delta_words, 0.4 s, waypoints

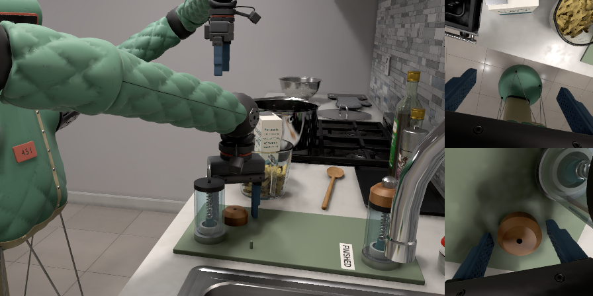R 29 373 812, 0 100 0, -98 0 -19, 72. L 0 107 1139, 0 100 0, -16 0 -99, 110. Camera 1311, 0 28 96, 100 -1 0

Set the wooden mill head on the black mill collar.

R left 1 down 2 tipaway 0 close 24 L right 0 tipaway 0
